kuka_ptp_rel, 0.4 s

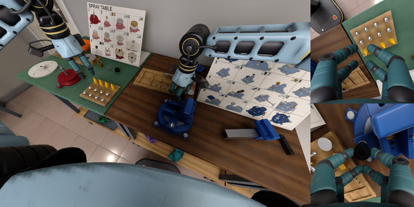R joints 117 21 -110 99 -66 78 106, 436 -34 93, 0 0 -100, -82 57 0, 25, tips 19 -20 130, 19 20 131, -19 6 126, -19 -5 126. L joints 106 76 -81 111 -77 112 89, 399 350 181, 0 0 -100, 62 79 0, 16, tips 19 17 131, 19 -16 131, -19 -16 131, -19 16 131. Torso joints 616. Base. Camera 123 15 454, 55 10 -83, 19 -98 0

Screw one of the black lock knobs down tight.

R: PTP_REL {A1 5.71, A2 0.00, A3 -6.99, A4 0.79, A5 4.63, A6 -4.34, A7 44.18}
R: GRIP(10.5)
R: SET_thumb({thumb_x -0.2, thumb_y -14.5, thumb_z 5.4})
R: SET_index({index_x 0.0, index_y 22.6, index_z 11.7})
R: SET_middle({middle_x 0.0, middle_y 13.4, middle_z 8.0})
R: SET_ring({ring_x 0.0, ring_y -13.5, ring_z 8.3})
L: PTP_REL {A1 -0.04, A2 0.04, A3 -0.02, A4 0.03, A5 -0.03, A6 -0.05, A7 -0.02}
